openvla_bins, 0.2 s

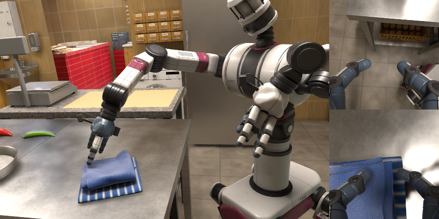R -254 167 912, -36 93 0, -16 -6 98, 38, tips 0 -29 145, 23 103 129, 0 27 146, -23 100 131. L 202 62 687, -50 78 39, 20 -33 92, 39, tips 0 29 145, 23 -103 129, 0 -28 147, -23 -102 129. Camera 446, -8 -94 -32

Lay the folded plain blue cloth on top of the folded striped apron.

129 132 129 127 129 111 63 128 129 128 128 128 128 128 126 128 128 127 129 128 128 128 128 128 128 79 128 128 128 128 128 128 128 128 128 128 128 128
